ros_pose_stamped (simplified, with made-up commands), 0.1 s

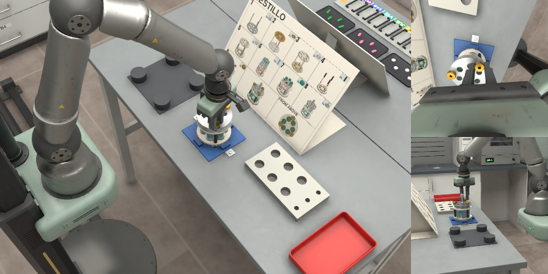R 428 -140 969, 0 0 -100, -97 -26 0, 21. Base. Camera -67 -767 2004, 35 47 -81, 81 -59 0
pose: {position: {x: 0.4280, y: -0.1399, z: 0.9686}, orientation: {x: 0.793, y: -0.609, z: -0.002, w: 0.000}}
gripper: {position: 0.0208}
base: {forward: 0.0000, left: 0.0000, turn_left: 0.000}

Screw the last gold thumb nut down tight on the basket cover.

pose: {position: {x: 0.4283, y: -0.1401, z: 0.9686}, orientation: {x: 0.640, y: -0.768, z: 0.000, w: 0.000}}
gripper: {position: 0.0149}
base: {forward: 0.0000, left: 0.0001, turn_left: 0.000}
